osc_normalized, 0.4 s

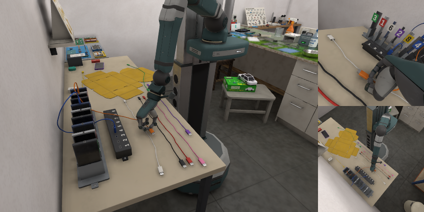R 312 -469 14, 22 11 -97, 11 -99 -9, 0, tips 18 38 106, 19 53 108, 7 44 69. Base. Camera 974 -693 556, -79 32 -51, 38 93 0

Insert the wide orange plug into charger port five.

[0.037, -0.021, 0.285, -0.273, 0.155, 0.366, 1.00, 0.003, 0.019, -0.013, 0.003, -0.019, -0.012, 0.000, 0.000, 0.000, 0.000, 0.000, 0.000]
